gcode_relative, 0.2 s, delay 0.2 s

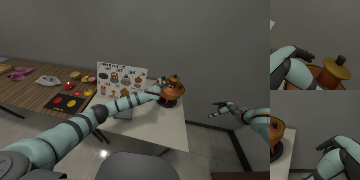R 397 -361 217, 27 39 -88, 82 -58 0, 60, tips 13 -11 103, 13 88 104, 6 36 62. L 587 -159 221, 39 -85 -34, -91 -41 0, 81, tips 13 10 103, 18 -89 104, 3 -89 105. Base. Head 7 43. Camera 108 8 634, 67 9 -73, 12 -99 -1

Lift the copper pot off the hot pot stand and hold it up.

T1 G91 G1 X0.0 Y0.0 Z0.0 A0.0 B0.0 C0.0 S60.0
T2 G91 G1 X1.8 Y-2.4 Z-1.4
T2 M100 (thumb) 0.0 -1.5 0.5
T2 M100 (index) 0.0 1.5 0.5
T2 M100 (middle) 0.0 2.0 0.0
